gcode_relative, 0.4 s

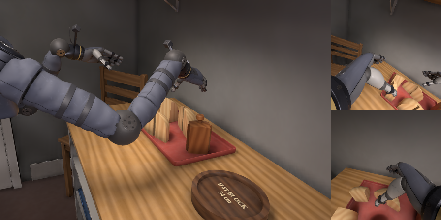R 729 -152 197, 23 56 -80, 96 -25 10, 96, tips 15 -12 123, 21 106 124, 4 106 125, -13 107 122, -28 104 102. L 542 99 265, 61 -63 -48, -76 -63 -14, 96, tips 15 12 123, 21 -106 124, 4 -106 125, -13 -107 122, -28 -104 102. Base. Camera -3 -946 502, 58 73 -35, 79 -61 4

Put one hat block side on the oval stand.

T1 G91 G1 X13.2 Y99.8 Z8.1 A-10.9 B-2.1 C12.9 S96.0
